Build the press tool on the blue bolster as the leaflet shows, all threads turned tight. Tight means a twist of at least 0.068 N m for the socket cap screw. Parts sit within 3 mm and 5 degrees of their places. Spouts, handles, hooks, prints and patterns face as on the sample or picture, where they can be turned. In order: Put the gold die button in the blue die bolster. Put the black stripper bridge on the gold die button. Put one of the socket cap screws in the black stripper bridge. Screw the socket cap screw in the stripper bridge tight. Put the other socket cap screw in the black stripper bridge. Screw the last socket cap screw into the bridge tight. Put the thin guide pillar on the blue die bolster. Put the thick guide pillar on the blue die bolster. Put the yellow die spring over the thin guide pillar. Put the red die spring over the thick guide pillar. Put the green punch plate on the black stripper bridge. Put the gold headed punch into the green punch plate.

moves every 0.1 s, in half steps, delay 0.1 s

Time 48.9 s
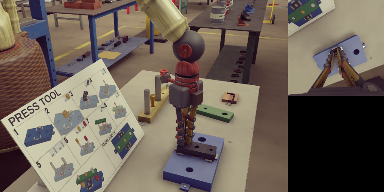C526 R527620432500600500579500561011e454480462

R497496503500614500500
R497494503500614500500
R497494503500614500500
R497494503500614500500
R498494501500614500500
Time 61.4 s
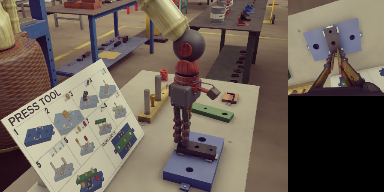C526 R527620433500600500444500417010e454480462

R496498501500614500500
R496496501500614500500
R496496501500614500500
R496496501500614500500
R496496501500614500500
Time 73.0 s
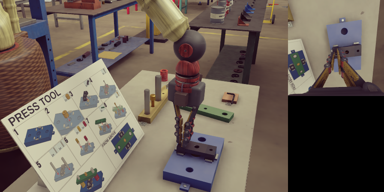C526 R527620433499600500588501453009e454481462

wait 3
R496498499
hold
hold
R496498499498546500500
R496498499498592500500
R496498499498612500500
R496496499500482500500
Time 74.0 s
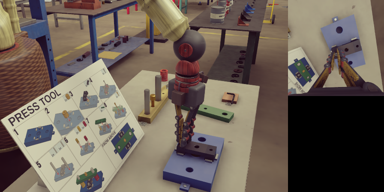C526 R527620433499600500569500428009e454481462

hold
hold
hold
hold
R496496499500532500500
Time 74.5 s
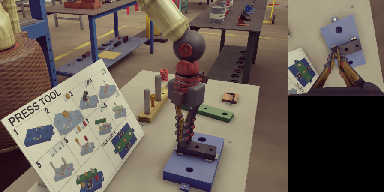C526 R527620433499600500574500433009e454480462

R496496499500560500500
R496496499500548500500
hold
R496496499500506500500
hold
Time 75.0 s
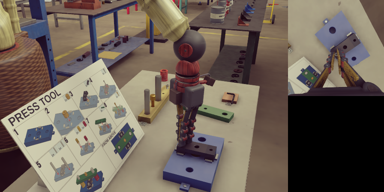C526 R527620433499600500553501415009e454481462

hold
R496496499500500500518
hold
hold
hold
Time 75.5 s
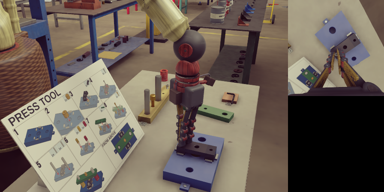C526 R527620433499600500553501415009e454481462

hold
hold
hold
R500496500
hold
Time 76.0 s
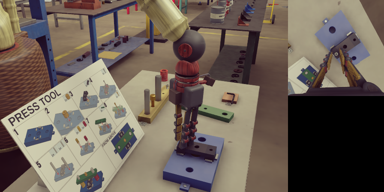C526 R527620433499600500552501415027e454481462

hold
hold
R498490501500498500500
R497484503500496500500
R497478512500490500500
R497474522500482500500
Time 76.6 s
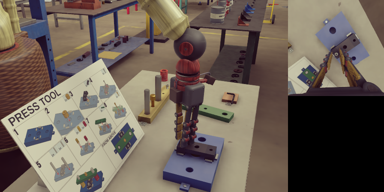C526 R527619433499600500554501416027e454480462

R496474536500472500500
R497478547500466500500
R495488554500464500500
R497490555500462500500
R495494556502460500500
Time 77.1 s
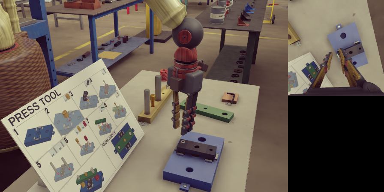C526 R527614443499600499573500432027e453474468

R495492554502462500500
R495494554502462500500
R495494554500462500500
R497496557500462500500
R497496557502462500500
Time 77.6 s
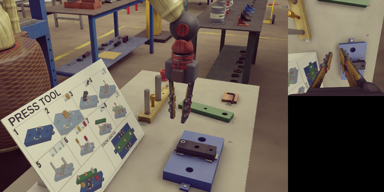C526 R526613458499600499592501462027e453471476

R493498556502462500500
R495496554502462500500
R495494554502462500500
R495494554502460500500
R495496554500460500500
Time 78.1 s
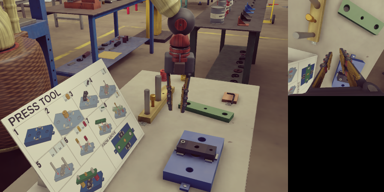C526 R525613473499600499600501496027e453469485

R497498555500462498500
R497498555502462499500
R495496554502462500500
R495496554502462500500
R495498554502462500500
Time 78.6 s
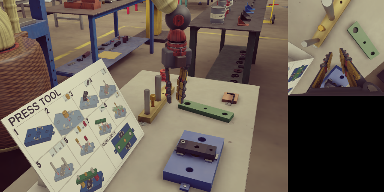C526 R525613488499600499595501532027e453468493

R495498556500462500500
R493498556500462500500
R495498556502462500500
R495498554502462500500
R496498552502462500500
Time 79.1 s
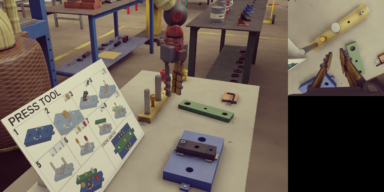C526 R524613503499600499578501563027e453467501

R495498554502460500500
R495498554500462500500
R495498556500462500500
R495498554502462500500
R497500555502462499500
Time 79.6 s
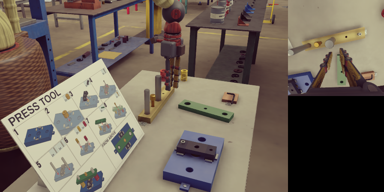C526 R524614518499600499551501586027e452468510

R497500555502462499500
R495500554500462500500
R495500554500460500500
R495502554502460500500
R495504554502462500500
